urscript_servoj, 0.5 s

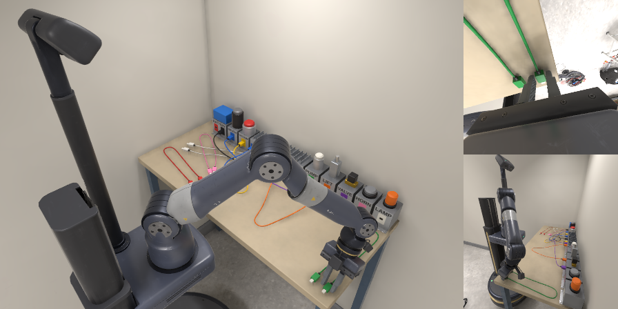R joints 46 59 66 -19 75 143, 353 -396 18, -43 0 -90, -1 -100 0, 23. Torso joints 517. Base. Camera -222 -645 939, 52 61 -60, 75 -66 -3
servoj([0.7951, 1.0265, 1.1501, -0.3235, 1.3031, 2.4962])
rq_move(202)
set_torso([0.517])
set_base([0.000, 0.000, 0.0000])

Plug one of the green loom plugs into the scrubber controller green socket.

servoj([0.7936, 1.0150, 1.1503, -0.3220, 1.3142, 2.4936])
rq_move(255)
